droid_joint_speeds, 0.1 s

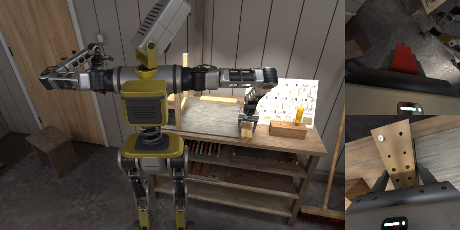R joints 83 88 -129 91 89 -44 15, 271 -527 792, -1 0 -100, 21 98 0, 76. L joints 66 76 -51 119 -87 107 -19, 356 339 1076, 0 0 -100, -87 -50 0, 42. Torso joints 472. Base. Camera -871 -172 1620, 84 7 -53, 5 -100 -4

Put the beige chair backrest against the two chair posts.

[0.00, 0.00, 0.00, 0.00, 0.00, 0.00, 0.00, 0.67, 0.00, 0.00, 0.00, 0.00, 0.00, 0.00, 0.00, 0.71, 0.000, 0.000, 0.000, 0.00]
